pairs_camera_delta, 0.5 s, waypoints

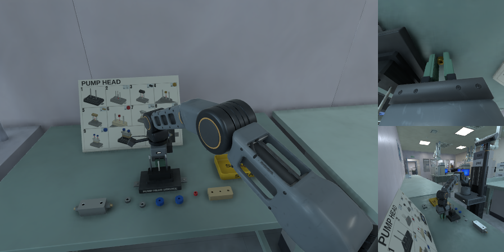R -107 143 826, 2 87 50, -10 -49 87, 14. Base. Camera 544, -2 -87 -49

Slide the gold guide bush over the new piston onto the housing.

position x=+0 y=-76 z=-77 rotation rx=+0.0 ry=+0.0 rz=+0.0 grip=-14 | base forward=+0 left=+0 turn_left=+0.0
